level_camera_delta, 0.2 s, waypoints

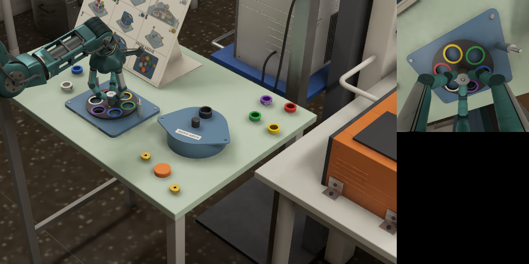R -233 1048 1525, 0 100 0, -18 0 -98, 21, tips 0 -20 152, 17 10 152, -15 8 151. Base. Camera 1979, 1 61 79, 100 -1 0

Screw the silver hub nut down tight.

R502499500500500500497t500499500i500500500 B500500500
